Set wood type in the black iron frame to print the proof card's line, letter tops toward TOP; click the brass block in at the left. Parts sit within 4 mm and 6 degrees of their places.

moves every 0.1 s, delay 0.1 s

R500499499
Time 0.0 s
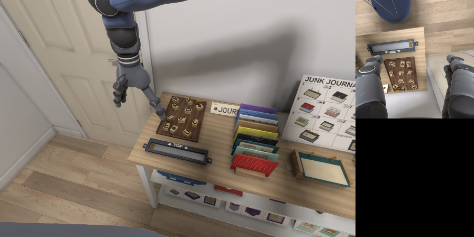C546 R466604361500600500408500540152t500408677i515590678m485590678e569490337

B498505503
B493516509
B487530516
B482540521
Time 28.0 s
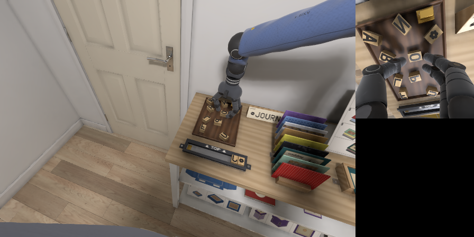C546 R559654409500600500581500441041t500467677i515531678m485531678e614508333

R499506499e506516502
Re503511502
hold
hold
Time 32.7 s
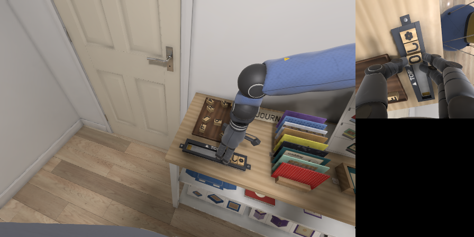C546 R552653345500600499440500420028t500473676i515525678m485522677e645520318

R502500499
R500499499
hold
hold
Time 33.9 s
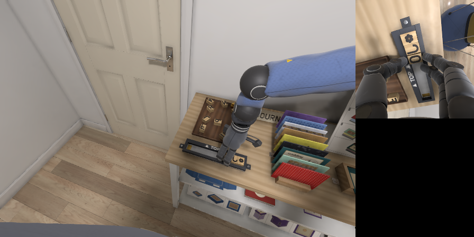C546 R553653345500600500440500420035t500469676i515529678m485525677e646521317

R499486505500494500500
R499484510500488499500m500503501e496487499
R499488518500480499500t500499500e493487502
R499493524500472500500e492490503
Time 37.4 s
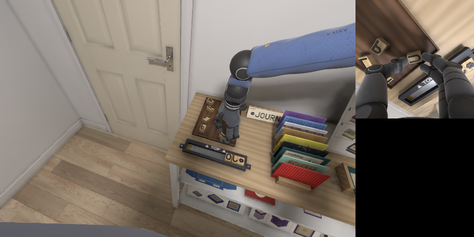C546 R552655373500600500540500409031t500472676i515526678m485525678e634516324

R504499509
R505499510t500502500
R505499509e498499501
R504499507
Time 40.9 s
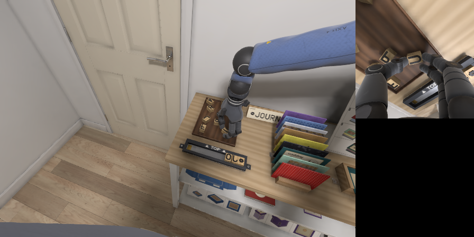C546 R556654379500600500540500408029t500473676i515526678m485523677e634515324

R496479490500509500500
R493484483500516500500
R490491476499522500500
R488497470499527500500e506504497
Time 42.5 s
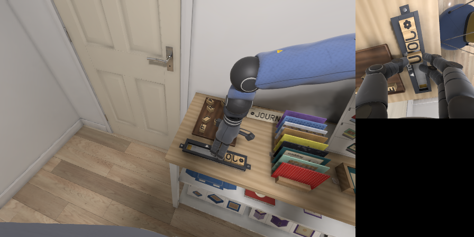C546 R546648347500600500442500418027t500474676i515526678m485521677e640518320

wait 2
R498502500500501500500
R498506500500502500500
R499508500
R499507500
R498506499
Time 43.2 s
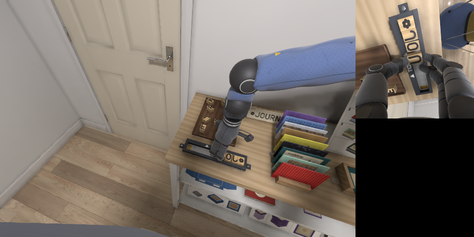C546 R546651348500600500441500419027t500474676i515526678m485521677e640520321

R499505499
R502502498
R504500498
hold
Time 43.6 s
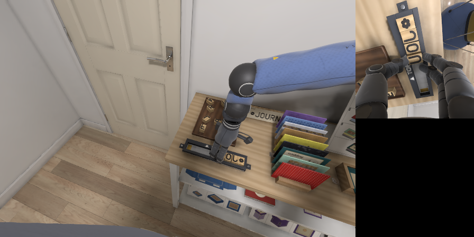C546 R547653347500600500441500419027t500474676i515526678m485521677e641522321

R500500499
hold
hold
Rt500503499i500495498
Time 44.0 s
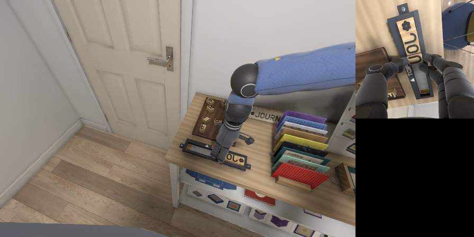C546 R547654347500600500441500419027t500474676i515526678m485521677e641522321

Rt500501500i500498500
Rt500499500i500501500m500501500
Rt500498500i500502500m500502500
R499497500t500496500i500503500m500504500
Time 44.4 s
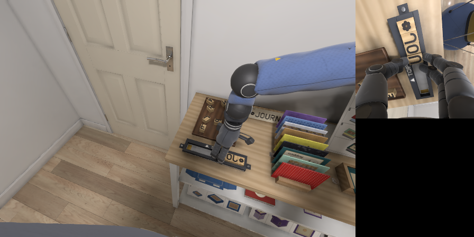C546 R547654347500600500441500419028t500474676i515527679m485521677e641522321

R499496500t500495500i500504500m500505500
R499493500m500506501
R499490501m500506501
R498486510500497500500i500500499
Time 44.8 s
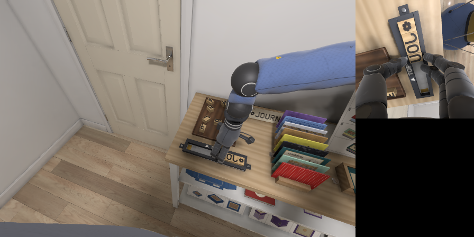C546 R548652347500600500441500419037t500469676i515531679m485526677e641521320

R497484522499494500500t500499500e495488501
R496488539499490500500e487490507
R495494553500486500500e481495513
R495498562500483500500m500501500e476499517
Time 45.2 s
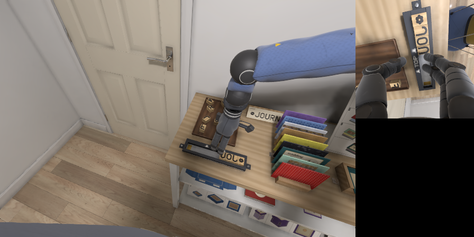C546 R547647357500600499448499414041t500467676i515531678m485530678e638516322

R495499566501482500500e472500519
R495499567501481500500e469501520
R495498568502481500500e465501521
R495499563502482499500e464501520
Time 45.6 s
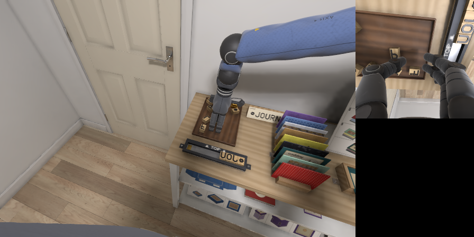C546 R544647385500600498473498404041t500467676i515531678m485531678e625515329

R495499559502481499500e464502519
R496500550502481500500e466502517
R496501541502482500500
R497503529502485500500
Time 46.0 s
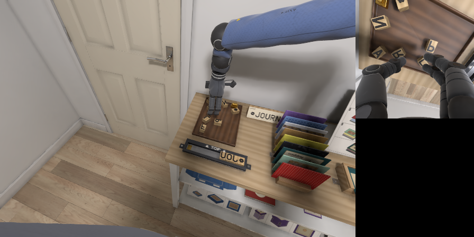C547 R542647410500600498501498400041t500467676i515531678m485531678e610515337

R498504519501488500500
R499504510501492499500
R499503504501496499500
R498501500501498500500
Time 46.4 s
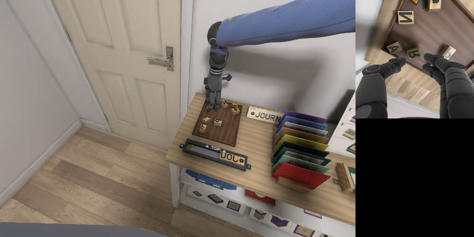C547 R541648420500600499519499402041t500467676i515531678m485531678e602516340

hold
R499499499
hold
hold
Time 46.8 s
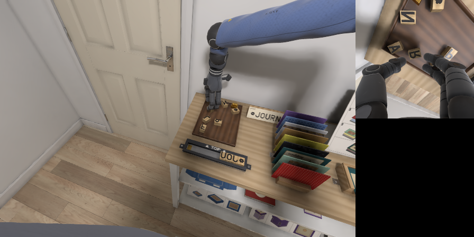C546 R541649420500600500521500402041t500467676i515531678m485531678e602516340

hold
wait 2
R500505500
R500511500
R500514500
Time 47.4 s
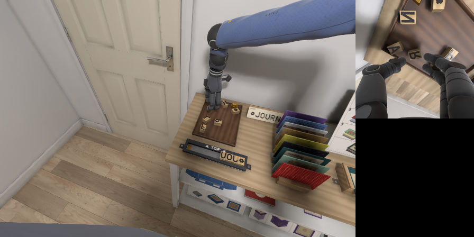C546 R542651420500600500521500402041t500467676i515531678m485531678e602517340

R499512500
R499509499
R499505499
hold
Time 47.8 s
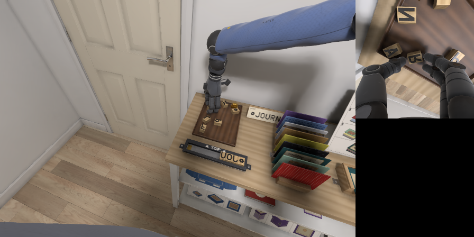C547 R542656420500600500521500402041t500467676i515531678m485531678e602521341

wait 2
R498500500t500508500i500492500m500493500
Rt500501500i500499500m500499500
R499500499t500504499i500497500m500497500
Rt500505500i500496500m500496500
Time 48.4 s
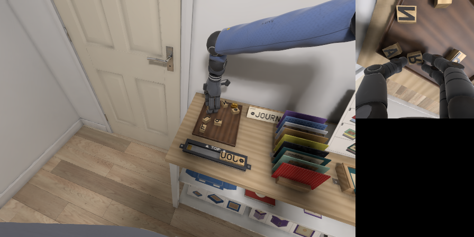C547 R542657420500600500521500402033t500471676i515527678m485528678e601522341

R499498499t500504500
R499496500t500500501i500499500
R499493500t500501500i500499500m500501500
R498489499t500504499i500497499m500499500
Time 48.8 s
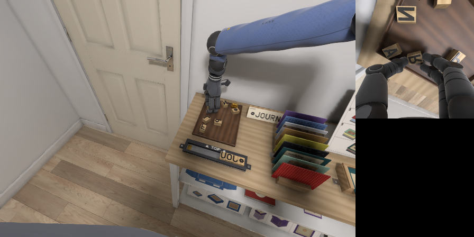C547 R542656420500600500521500402030t500473677i515527678m485524678e602521341

R498483497t500507498i500495498m500498499
R499478494500501500500t500506498
R498479483500505500500i500494498m500497499
R498484470500508500500
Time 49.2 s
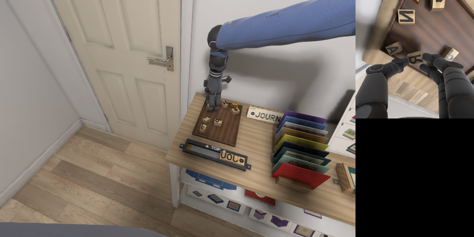C547 R542650419500600500520500402028t500475676i515527678m485523677e603517340

R497492455500512500500e526493487
R497497444500515500500
R496498438499516500500
R496499436499517500500
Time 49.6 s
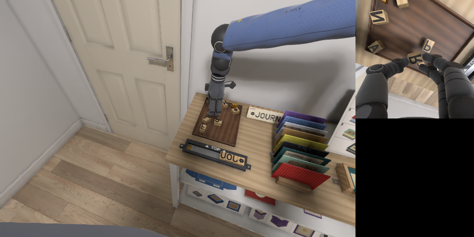C546 R541646401500600501503501400027t500475676i515527678m485521677e615513334

R495499436499518500500e526503486
R495500437498518500500e523503487
R496499441498518500500e521504488
R497500447498518500500e518506490
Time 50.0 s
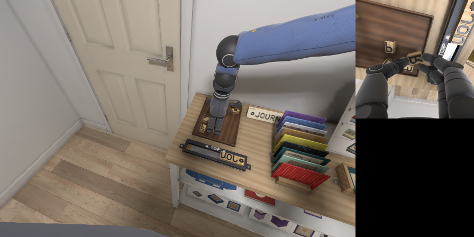C546 R541646374500600501477501403027t500475676i515527678m485521677e627513327

R496500456499517500500
R497502464499516500500
R497504474498514500500
R498505483498511500500
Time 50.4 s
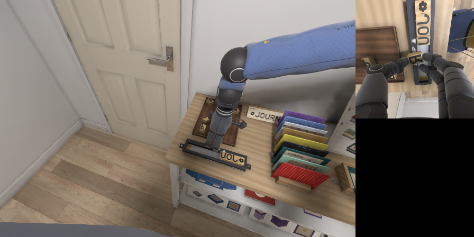C546 R540646354500600501453501412027t500475676i515527678m485521677e634515324

R498504491499507500500
R499503495
R499501498499501500500
hold
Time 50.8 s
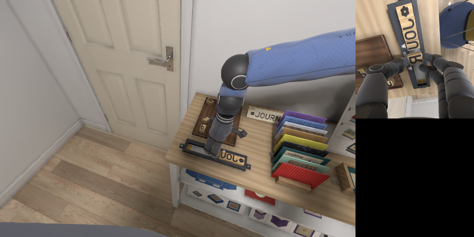C546 R540648349500600500443500418027t500475676i515527678m485521677e635518324

hold
hold
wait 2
R499502500501501499500
R500506500501503499500
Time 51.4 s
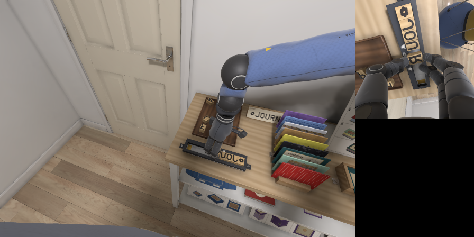C546 R540648349500600499443499418027t500475676i515527678m485521677e635518324

R500508500
R500507500
R499506500
R499505499
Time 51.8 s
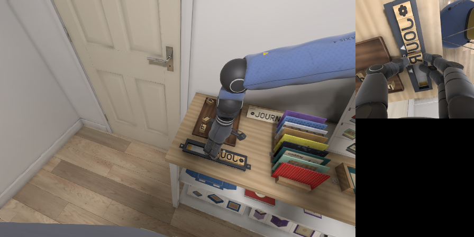C546 R541652349500600500440500420027t500475676i515527678m485521677e635521325

R501503499e504500498
R502501498
R501499499
hold
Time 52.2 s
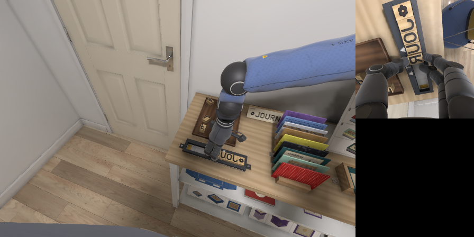C546 R541654349501600500440500420027t500475676i515527678m485521677e635521325

hold
hold
R499500499t500502499i500497499
Rt500499500i500499500
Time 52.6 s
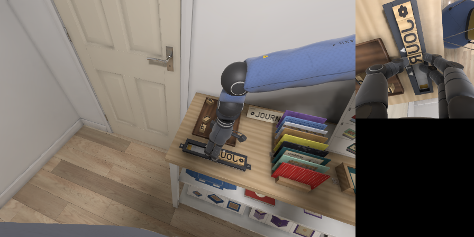C546 R542654349500600500440500420027t500475676i515527678m485521677e635521325

Rt500498500i500502500m500502500
R499498500t500497500i500503500m500503500
R499497500t500496500i500504500m500505500
R499496499t500496500i500504500m500505500
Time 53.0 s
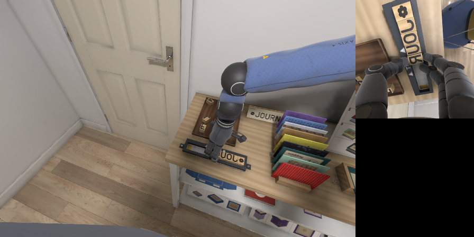C546 R542654349500600500440500420031t500473676i515529678m485523677e635521325

R499494499t500496500i500501500m500506501
R499490502m500505501
R501486510500498500500
R504484520501496500500
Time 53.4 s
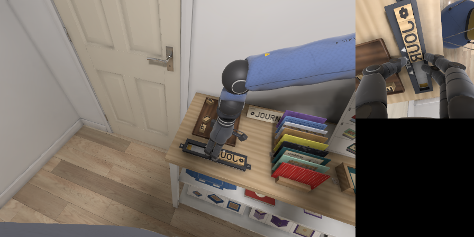C546 R542651349500600500440500420040t500468676i515532678m485529677e636519324

R509488535501494499500
R513493548501491499500m500501501e496494501
R515497558502489499500e493496504
R516499561503489499500m500501500e490500507
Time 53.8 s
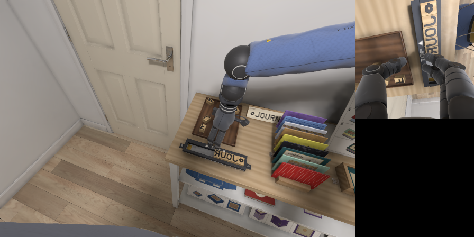C546 R545647364501600501448501414041t500468676i515531678m485530678e635516324

R516499563503489499500e488502509
R517499562503489498500e485500510
R517499563504488498500e482501512
R516499561504488498500e480503513
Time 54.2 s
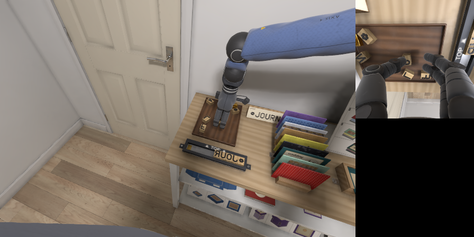C546 R551647388501600503462504408041t500468676i515531678m485531678e629515327

R515499558503489498500e479506514
R514499553503489498500e478506514
R511500544503489498500e480505512
R508501536503489498500e481505511
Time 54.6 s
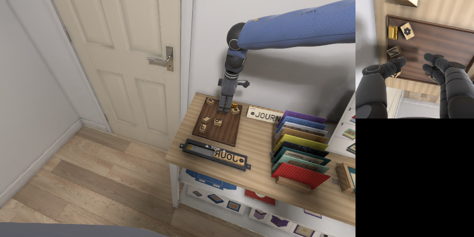C546 R559647417502600507480507402041t500468676i515531678m485531678e619516333

R506504525502491498500
R504506516502493499500
R501506508502495499500
R500503503
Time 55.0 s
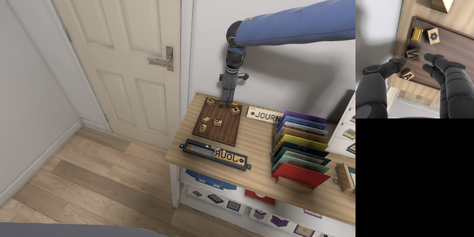C547 R562649429503600509494509401041t500468676i515531678m485531678e613518336

hold
R499499500500500500500
R499499500
hold
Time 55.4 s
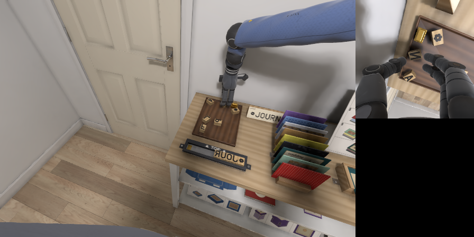C546 R562650430503599510496510401041t500468676i515531678m485531678e612518336

R498499499
hold
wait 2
R499504499
R498510499500499500500
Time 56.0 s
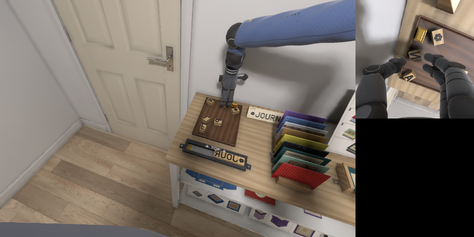C547 R562650430503599510496510401041t500468676i515531678m485531678e612518336

R498514499
R499513499
R500508495
R501501491
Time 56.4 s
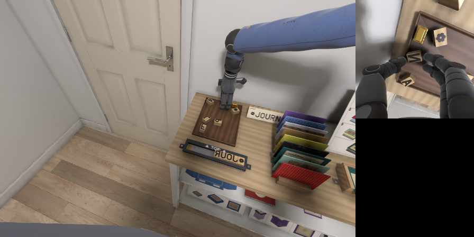C547 R562656430503599510497510401041t500468676i515531678m485531678e612522337

R501498489
R501498490
R501500494495500501500
R501501498490500503500
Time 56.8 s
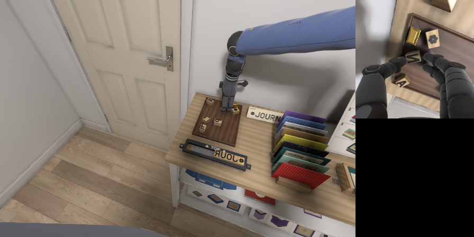C546 R563656426503600509497509400041t500468676i515531678m485531678e616521336

R499501500492500503500
R498499499
hold
hold
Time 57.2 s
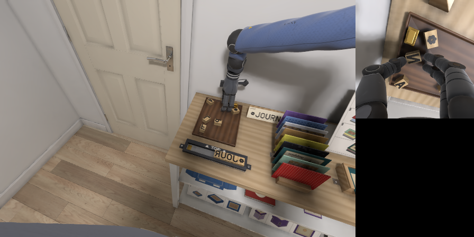C547 R563656425500600500497500400041t500468676i515531678m485531678e613524337

hold
hold
R499499500
hold
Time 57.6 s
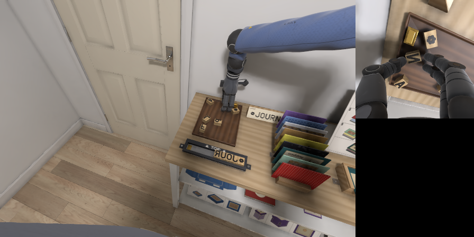C546 R563656425500600500497500400041t500468676i515531678m485531678e613524337

hold
R499499499t500503500i500496500m500496500
R499500500t500509500i500495500m500490500
Ri500495500m500495500
Rt500504500i500495500m500495500
R499498499t500499500i500498499m500500499
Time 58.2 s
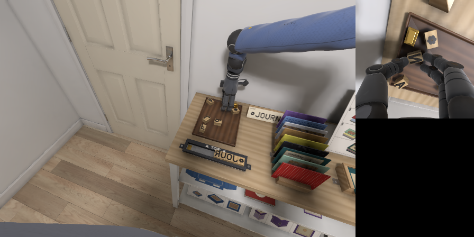C547 R563657425500600500497500400030t500474676i515528678m485525678e613524338

R499496499t500502499i500495498m500498499
R499492499t500504498m500497499
R498488499t500506498i500496499
R497482497t500505499
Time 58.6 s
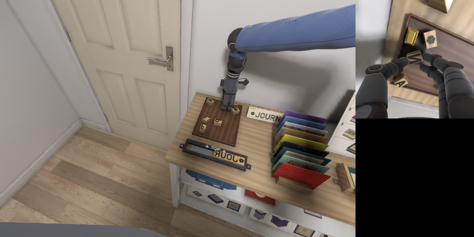C547 R563655425500600500497500400028t500474676i515527678m485523677e613523337

R495477492500501500500
R490479479500504500500i500495499e507485493
R484486466499507500500i500494499m500499500
R479492453499509500500
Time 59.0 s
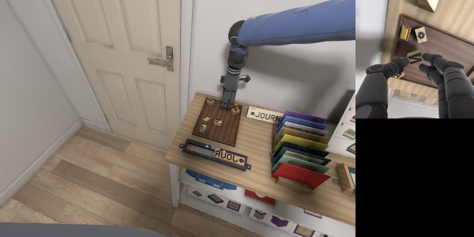C547 R561648421500600501494501400027t500475676i515527678m485521677e615517334

R475497443499511500500
R472499438499512500500e520501489
R471499436499512500500e516501491
R471499438499512500500e513503493
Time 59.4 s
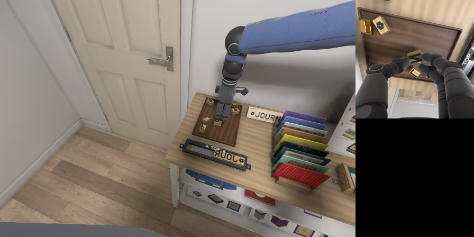C546 R552646397500600501479501402027t500475676i515527678m485521677e625514329

R471500438499512500500e510504495
R473500442498512500500e508505497
R475500446498512500500e505505499
R478500453499511501500e502506500
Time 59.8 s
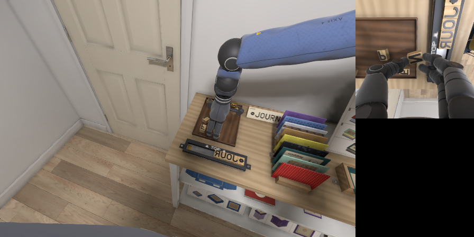C546 R540646368501600501459501409027t500475676i515527678m485521677e629515327

R482501461499511500500e500506502
R487503472498510500500e500508503
R491506482498508500500e500509503
R494505491499505500500
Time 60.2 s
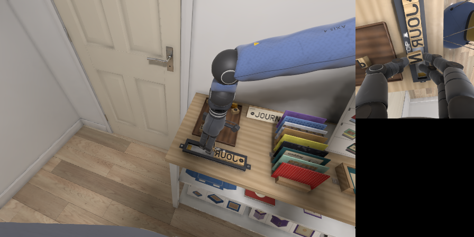C546 R534647353500600500446501416027t500475676i515527678m485521677e629517328

R497503495
R498501498499501500500
hold
R499499500500500500500
